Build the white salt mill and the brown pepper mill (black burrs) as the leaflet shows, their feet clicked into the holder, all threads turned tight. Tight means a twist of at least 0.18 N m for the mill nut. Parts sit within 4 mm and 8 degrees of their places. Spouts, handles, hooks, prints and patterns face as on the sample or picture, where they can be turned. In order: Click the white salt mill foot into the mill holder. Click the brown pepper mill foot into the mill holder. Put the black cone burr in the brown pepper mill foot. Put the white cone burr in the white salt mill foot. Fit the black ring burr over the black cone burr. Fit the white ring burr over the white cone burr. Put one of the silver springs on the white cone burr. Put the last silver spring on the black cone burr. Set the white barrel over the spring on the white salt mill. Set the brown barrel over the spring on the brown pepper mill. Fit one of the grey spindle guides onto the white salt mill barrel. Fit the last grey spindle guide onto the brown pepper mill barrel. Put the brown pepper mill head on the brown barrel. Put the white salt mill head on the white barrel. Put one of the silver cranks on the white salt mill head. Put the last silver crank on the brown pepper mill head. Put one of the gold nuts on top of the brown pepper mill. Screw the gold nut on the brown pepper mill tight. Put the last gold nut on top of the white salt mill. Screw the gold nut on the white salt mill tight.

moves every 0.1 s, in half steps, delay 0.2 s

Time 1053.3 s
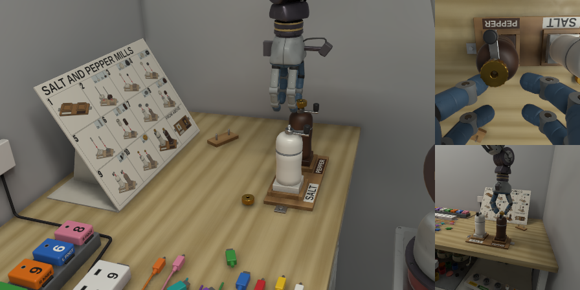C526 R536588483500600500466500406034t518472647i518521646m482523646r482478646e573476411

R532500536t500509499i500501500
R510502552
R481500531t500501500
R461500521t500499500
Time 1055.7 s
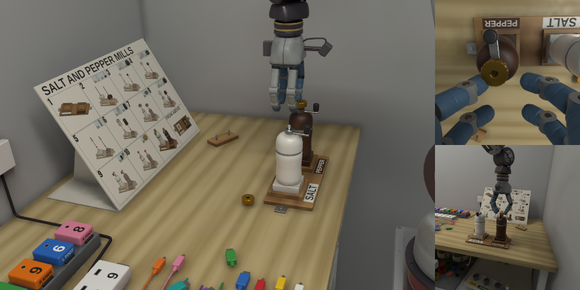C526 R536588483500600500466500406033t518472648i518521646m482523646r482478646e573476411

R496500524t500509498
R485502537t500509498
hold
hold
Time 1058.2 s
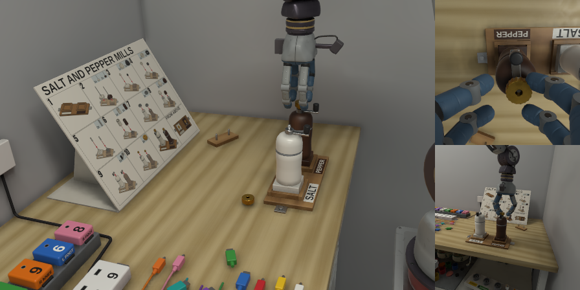C526 R538588488500600499465499406035t519479646i518529647m482523646r482478646e573477415

R469500462i500490498
R490498448
R519500469i500499500
R536500481
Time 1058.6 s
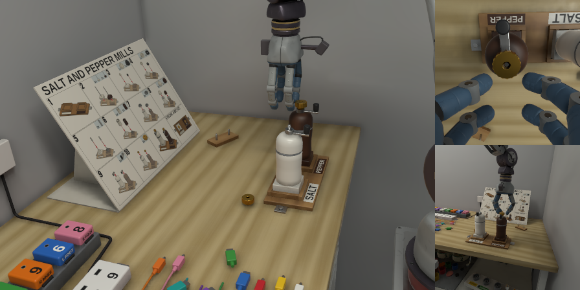C526 R533588483500600500465500406029t518476647i518521646m482523646r482478646e571477413

R541502472
R537500496t501507498i500501500
R532502536t501509498
R508502551
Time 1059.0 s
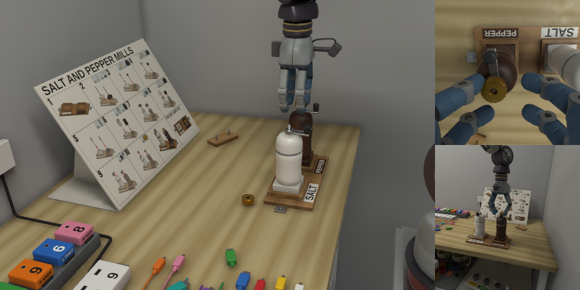C526 R540588481500600500466500406032t518474647i518522647m482523646r482478646e575475409

R481500531t500501500
R463500521t500499500
R459500528
R465500505i500491498
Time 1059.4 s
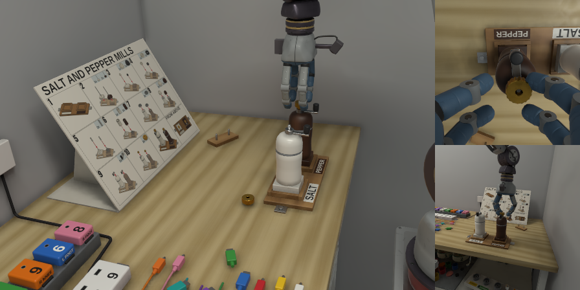C526 R537589489500600499465499406036t519478646i518530648m482523646r482478646e573477415

R469498462i500489498
R490498448i500494499
R519500469i500499500
R538500481i500502500
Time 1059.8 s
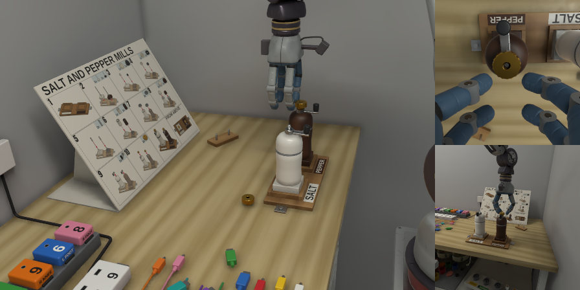C526 R532588484500600500465500406028t519477646i518521646m482523646r482478646e571477413

R539502471
R521502488t500507499
R496500524t500509498
R485502537t500510498
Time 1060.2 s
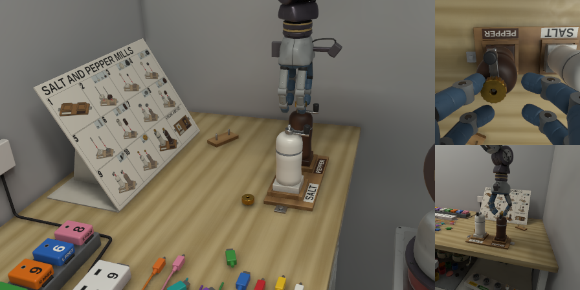C526 R539588481500600500466500406035t519472648i518522646m482523646r482478646e575475409

R490500522
hold
Rt499502500
Rt499501500
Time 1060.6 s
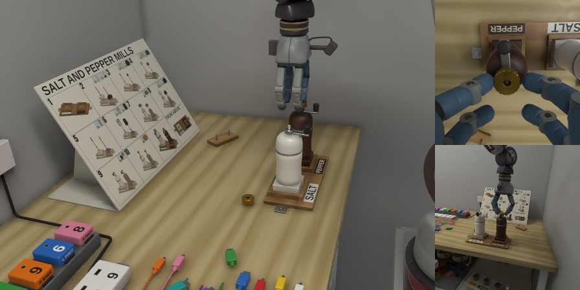C526 R537588485500600499465499406027t519480646i518523646m482523646r482478646e573477413

R499502496498478493500t499500500
R494506492496450482500
R494508487496430473500t500499500
R496506488499424472500
R499504485503422473500t501498500
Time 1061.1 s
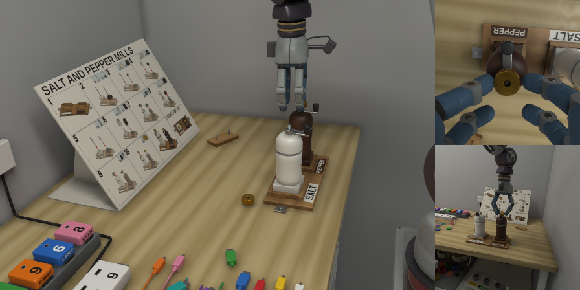C526 R536589484508600498487499401027t518480646i518523646m482523646r482478646e570478414

R501506485507422475500t501498500
R503504484511424474500
R505504487513426475500
R503502491510446484500t500504500i500497500m500496500r500503500
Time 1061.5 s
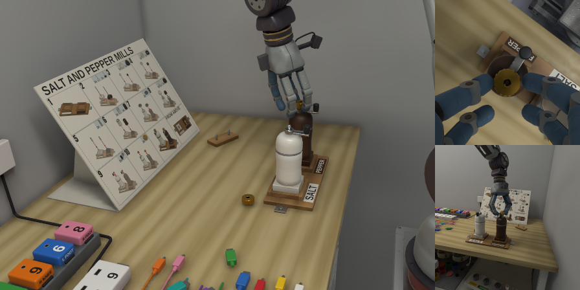C526 R537590481526596513546500411029t519478646i518523646m482523646r482478646e567477410

R501502496504474493500t500507500i500493500m500493500r500507500
Rt500510500i500490500m500490500r500510500
R500502500t500503500i500496500m500497500r500503500
Rt500512495i500481492m500483492r500517492
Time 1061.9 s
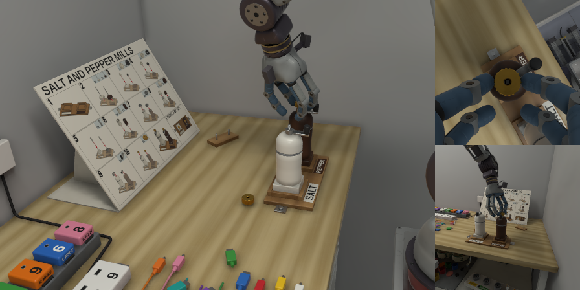C526 R538591481528593524567499426022t519482646i518520646m482519646r482481646e568476406

Rt500523487i500465480m500470481r500530481
Rt500529482i500458473m500463475r500536475
Rm500473482r500527482
Rt500531483i500457473m500471482r500528482
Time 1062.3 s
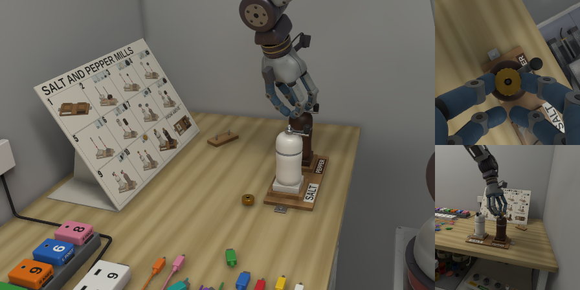C526 R538591481528593524567499425018t519484646i518518646m482505641r482495641e568476407

Rm500472482
Rt499530484
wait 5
R497500501500518500500
R496500505500542500500
R492500510500558500500
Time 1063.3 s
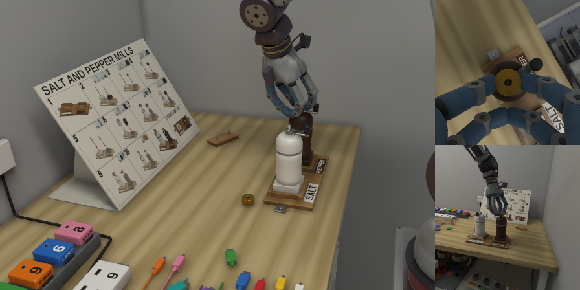C526 R538591481529593523564499423017t518484646i518517646m482505641r482495641e567476407

R494500511500564500500
R494500511500564500500
R496500511500564500500
R498500512501564498500
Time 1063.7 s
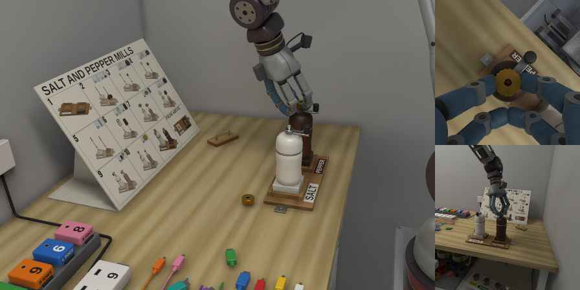C526 R537591482535593511532499405017t517484646i518517646m482505641r482495641e562479415

R498500512501566498500
R500500513500564500500
R502500513500564500500
R502500511500564500500
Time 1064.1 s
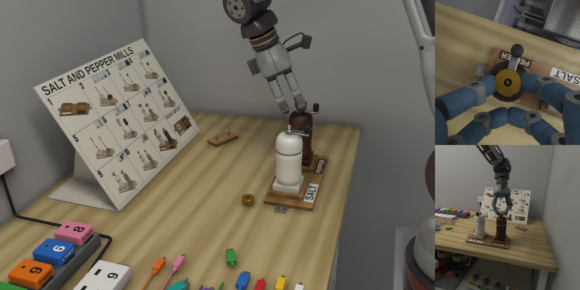C526 R537591485537593493483499402017t517484646i518517646m482505641r482495641e560483423

R504500512500566500500t502530483i499457473r500529481
R505500510500566500500i499457473
R507500511500564500500i498457473
R508500509500564500500i498458473
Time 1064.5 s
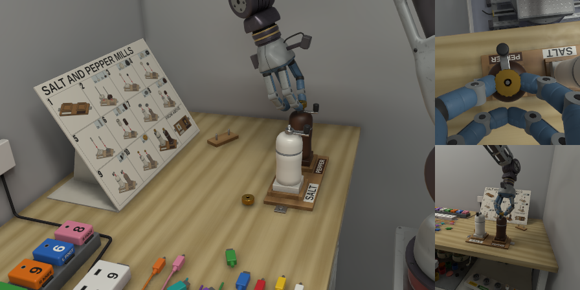C526 R537591486532593479446499416017t518484646i518517646m482505641r482495641e560486429

R508500507500564500500i498457473m500471481
R508500507500562500500i498457473
R509500505500556500500i498457473
R509500503500552500500i498457473
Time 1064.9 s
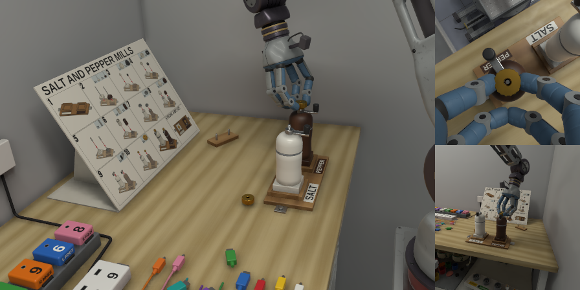C526 R539591488520592468416500446018t518484646i518517646m482505641r482495641e563488434

R508500503500550500500i498457473
R506500502500538500500i498457472
Ri498457473
Ri498457472
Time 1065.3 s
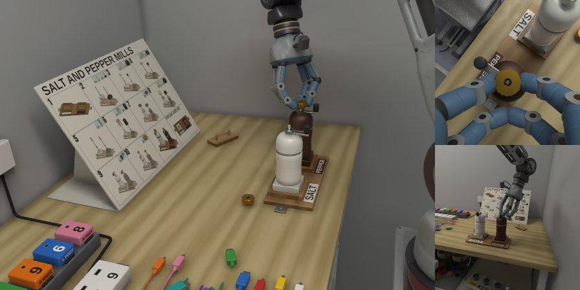C526 R540591488508592462402500478018t518484646i518517646m482505642r482495641e567488435

Ri498457472
Rt500528486i498461477m500474483r500526483
Rt500513495i499480492m500487494r500513494
Rt500499500i500499500m500499500r500501500
Ri500501500m500501500r500499500
hold
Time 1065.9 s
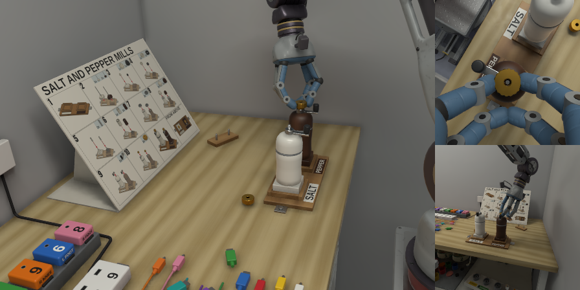C526 R540591488506592462402500483019t518483646i518518646m482505642r482494642e567487435

R500500500t501500499i500501499m500500499r500500499
Rt500499500i500501500m500501500r500499500
Rt500495500i500505500m500507501r500493501
Rt500493500i500506500m500513502r500488502
Ri500505500m500514503r500487503
Rt500498500i500502500m500511503r500489503
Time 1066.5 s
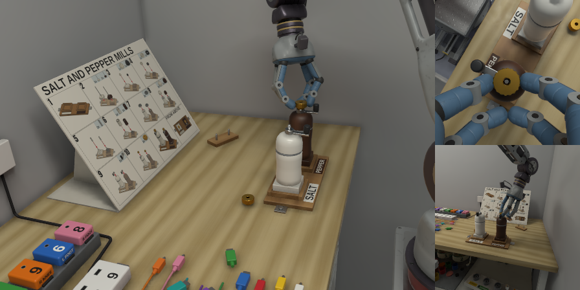C526 R540591488506592462402500483028t518478646i518522646m482510643r482490643e567487435

hold
Rm500504501r500496501
Rt500501501
hold
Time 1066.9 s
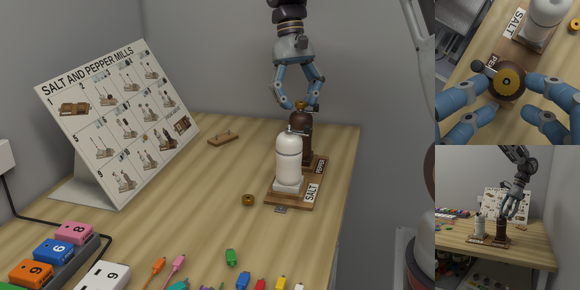C526 R540591488506592462401500483034t518475646i518525646m482523646r482477646e567487435

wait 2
R497472497502498501500
R491446490504494501500i500499501
R472434469508486503500
R450446447509476503500i500499500
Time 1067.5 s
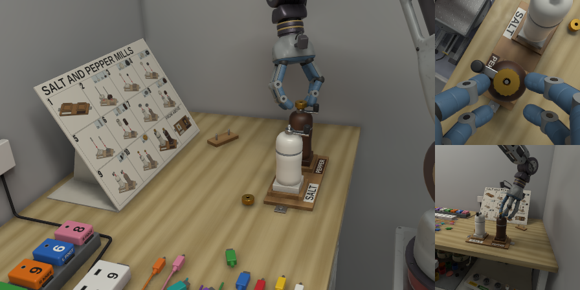C526 R540587488506593463402499482034t518476647i518525646m482524646r482476646e568486432

R425466422513466505500
R410494406517460506500
R406528398518454508500
R411554402518450510500
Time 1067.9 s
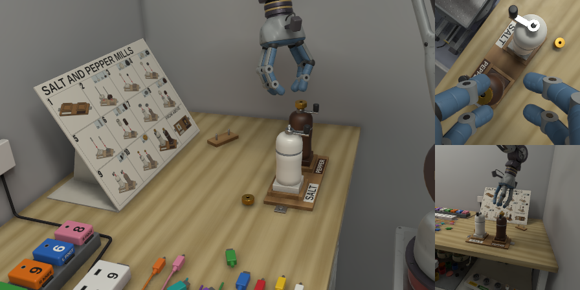C526 R529578476510596472407499464033t518476647i518524647m482524646r482476646e566479417

R422582412517450512500
R435600425516450516500
R452618443514454515500
R464624458512458515500
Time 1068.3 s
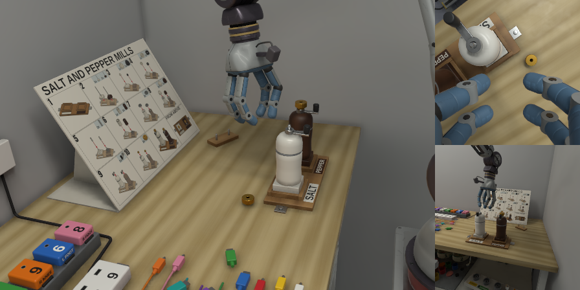C526 R510594456509599490428500431033t518476647i518524646m482524646r482476646e561478408

R480610472510468514500
R491586484507476511500
R498556495504486508500
R498534499501492504500
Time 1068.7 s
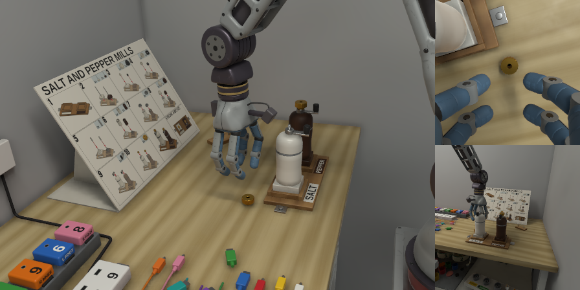C526 R505614450503600498445500416033t518476647i518524646m482524646r482476646e552482411

R500514500
R500506500
hold
hold
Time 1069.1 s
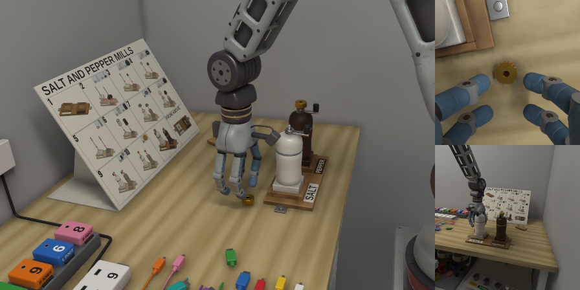C526 R504620450500600499450499414033t518476647i518524646m482524646r482476646e550483413

R502514501
R502526501
R502530501
R500522500t500503499i500499500m500499500r500501500
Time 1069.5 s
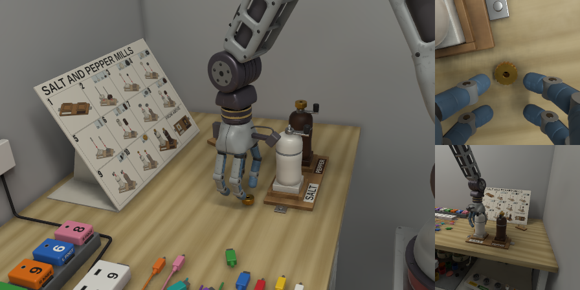C526 R505622450500600499450499414033t518476647i518524646m482524646r482476646e548484414

R500514500t500506499i500495500m500496500r500504500
R500508500t500509499i500492500m500492500r500507500
Rt500511500i500489500m500490500r500510500
Rt500507500i500493500
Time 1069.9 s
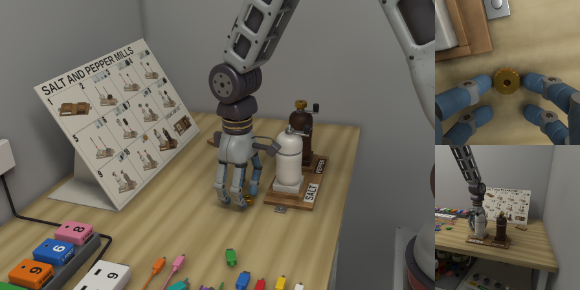C526 R505626450500600499449499414027t518479646i518522646m482522646r482478646e546486416

Rt500503498i500493497m500496498r500504498
Rt500507495i500485493m500491495r500509495
Rt500511494i500480490m500487493r500513493
Ri500482492m500489495r500511495
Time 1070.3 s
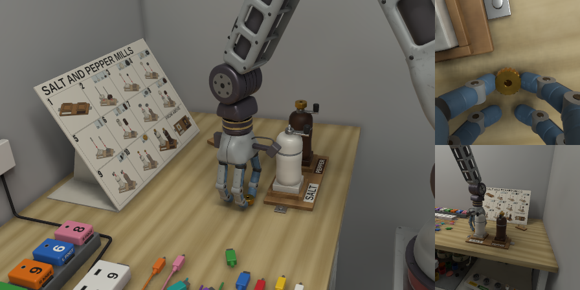C526 R505626450500600499449499414020t518482646i518518647m482513644r482488644e546486416

Rt500515495i500481493m500492497r500508497
Ri500482493
hold
Ri500480492
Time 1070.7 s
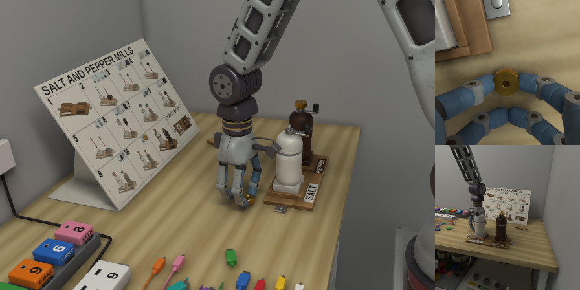C526 R505626450500600499449499414019t518482646i518517646m482506642r482494641e546486416

hold
hold
R500480500
R502456501500498500500
R506416502502494501500
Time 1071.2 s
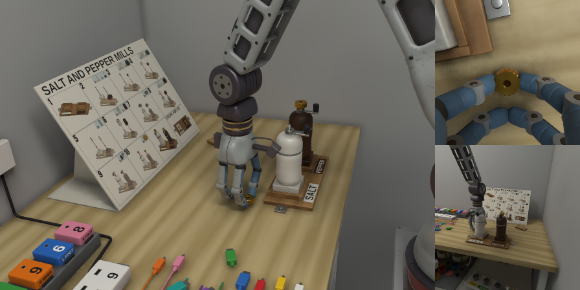C526 R505625450500600499449499414019t518483646i518517646m482506642r482494642e547485416

R511386504500492500500
R525366508500488500500
R537368515500486500500
R555374519500486500500
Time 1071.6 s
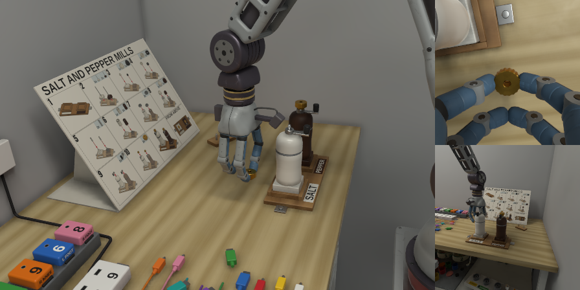C526 R507604451500600500454499411019t518483646i518517646m482506642r482494642e560477405

R566388523499486497500
R572422525499490497500
R566458525501492498500
R547498516
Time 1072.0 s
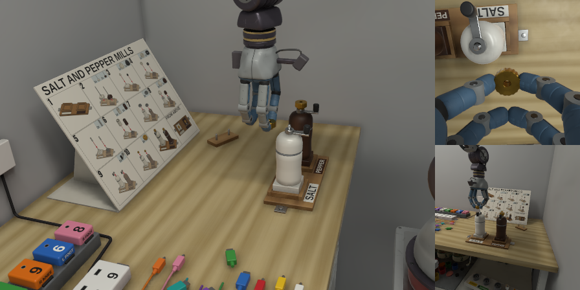C526 R520582455500600499463499407019t518483646i518517646m482506642r482494642e576472395

R525520508500496500500
R509522503
hold
hold
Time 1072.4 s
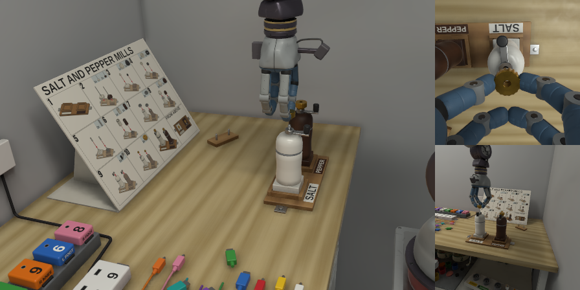C526 R527583457500600499466499406019t518483646i518517646m482506642r482494642e578472394

hold
R497508501
R499516502
R500522500
R500518500
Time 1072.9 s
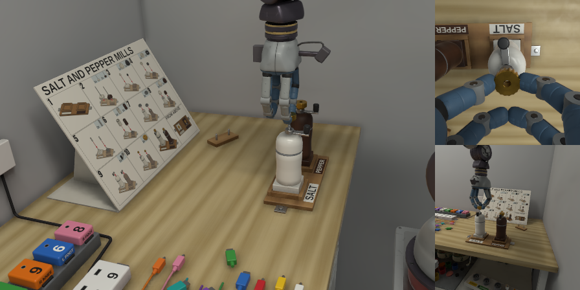C526 R526585457500600499466499406019t518483646i518517646m482506642r482494642e577472395

R500512500
R500504500
hold
hold
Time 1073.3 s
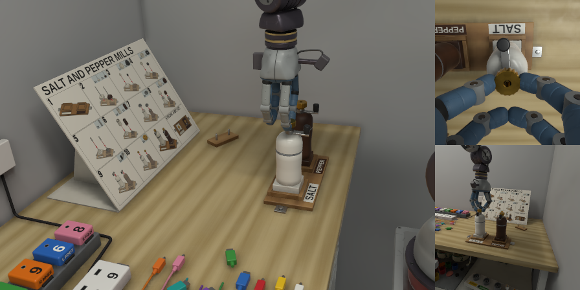C526 R526587457500600500466499406019t518483646i518518646m482506642r482494642e576473396

R500500500t500507498i500490497m500497499r500503499
Rt499500500i500499500m500499500r500501500
Rt500499500i500501500m500501500r500499500
hold
Rt500499500i500501500m500501500r500499500
Rm500501500r500499500
Rt500496499i500503499m500504500r500496500
hold
Rt500498500i500502500m500504501r500495501
Rm500507503r500492503
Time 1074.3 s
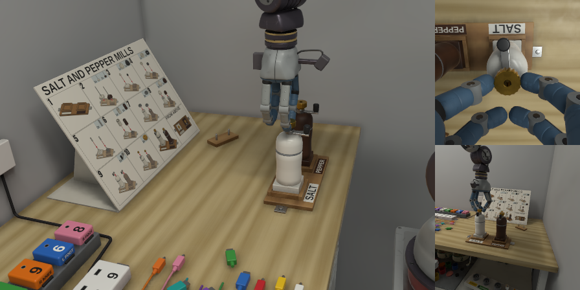C526 R526587457500600499465499406028t518478646i518522646m482511642r482490642e576473396

R511502504m500509504r500491504
R532504511t501500500m500508503r500492503
R527504513m500506502r500494502
R496502511
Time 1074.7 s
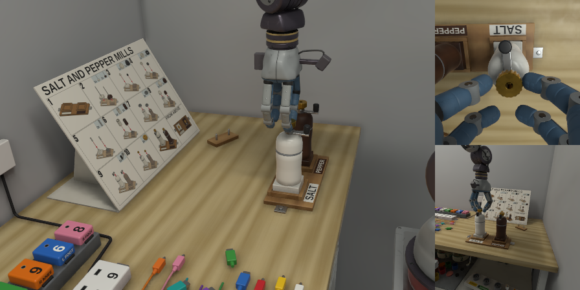C526 R529588458500600499465499406031t518478646i518524647m482518646r482481646e577472396

R468502514
R459502526i500496499
R462500512i500492498
R467500472i500489498
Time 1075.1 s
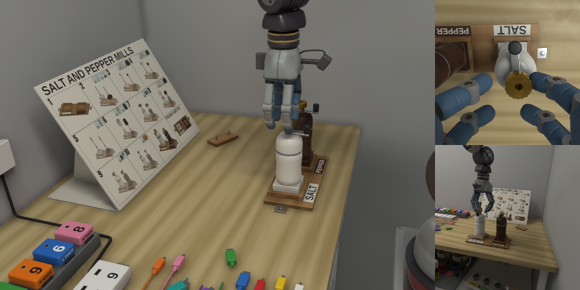C526 R525588462500600499465499406036t519478646i518530648m482521647r482478646e574473399

R486498449i500491498
R513500462i500498500m500501500
R534500480i500502500
R541502474
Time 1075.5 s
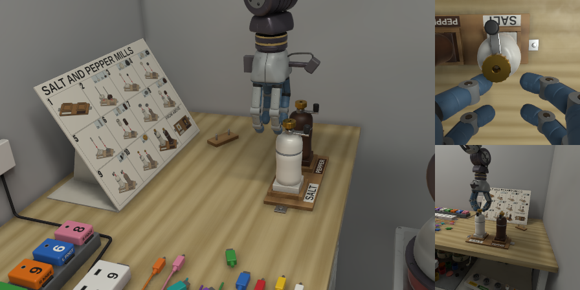C526 R524588455500600500466500406031t518474647i518520646m482522647r482478646e575473396

R538502488t500506499
R533500528t500509498
R514500551t500507499
R487500538t500501500
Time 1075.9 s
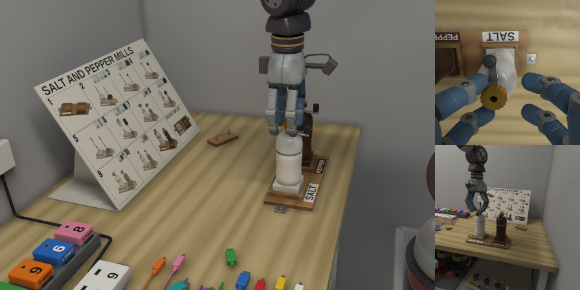C526 R530588455500600500466500406029t518477646i518522646m482522647r482478646e579472394

R465500522
R459500526t500498500
R463502510i500492499
R468500470t500499500i500490499
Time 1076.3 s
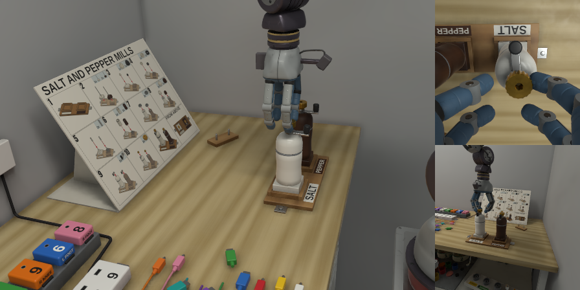C526 R526588461500600499466499406036t518479646i518530648m482522647r482478646e574473399

R483498450i500491499
R513498462i500498500
R535500478i500501500r500499500
R543502474
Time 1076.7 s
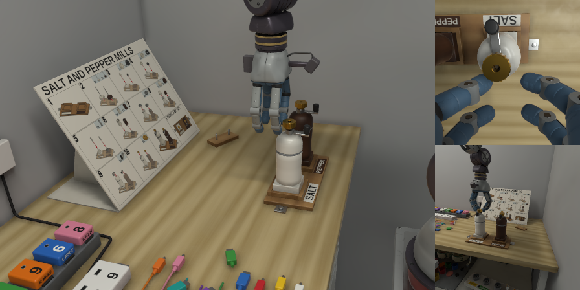C526 R523588455500600500466500406029t518476647i518520646m482522647r482478646e575473396

R537502490t501506499
R533500528t501509498
R515500549t500507499
R487502538t500501500
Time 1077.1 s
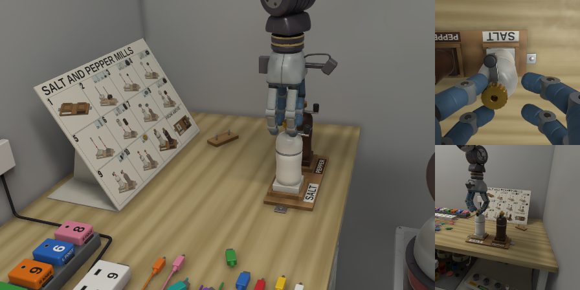C526 R530588455500600500466500406030t519477647i518522647m482522647r482477646e579472394

R465500522
R459500526t500498500
R463500510i500492499
R467500472i500490498
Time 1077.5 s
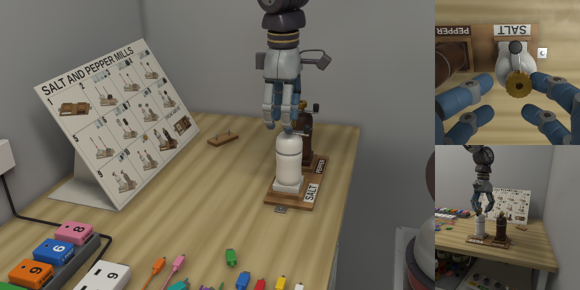C526 R526588461500600499466499406036t519478646i518530648m482522647r482477646e574473399

R486500449i500491498
R515500463i500498499
R535500478i500501500
R541500474
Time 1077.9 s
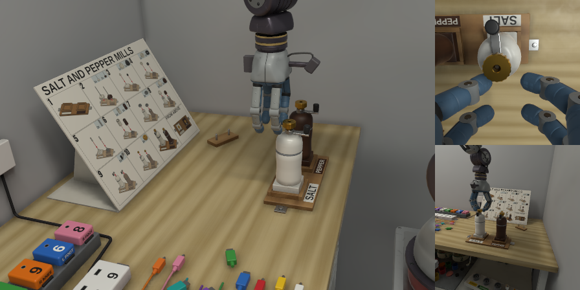C526 R523588455500600500466500406029t518475647i518520646m482522647r482477646e575473396

R537502490t501506499
R532500530t500509499
R514502551t500507499
R486500535t500501500
